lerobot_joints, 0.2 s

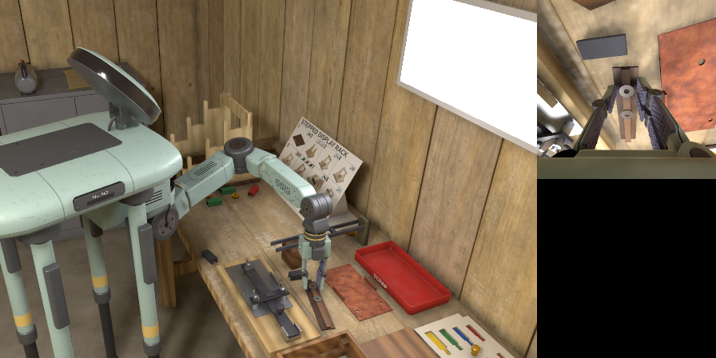R joints -9 102 89 110 74 80 -155, 526 -365 30, -8 -11 -99, 82 -57 0, 32. Torso joints 610. Base. Camera -455 -1123 1051, 63 61 -48, 71 -70 4
{"j1.pos": -9.5, "j2.pos": 102.5, "j3.pos": 88.9, "j4.pos": 110.3, "j5.pos": 74.5, "j6.pos": 79.5, "j7.pos": -155.5, "grip.pos": 27, "t1.pos": 609.8, "forward.pos": 0.0, "left.pos": 0.0, "turn_left.pos": 0.0}

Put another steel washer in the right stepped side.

{"j1.pos": -9.5, "j2.pos": 102.5, "j3.pos": 88.9, "j4.pos": 110.2, "j5.pos": 74.5, "j6.pos": 79.5, "j7.pos": -155.5, "grip.pos": 14, "t1.pos": 609.8, "forward.pos": 0.1, "left.pos": 0.2, "turn_left.pos": 0.0}
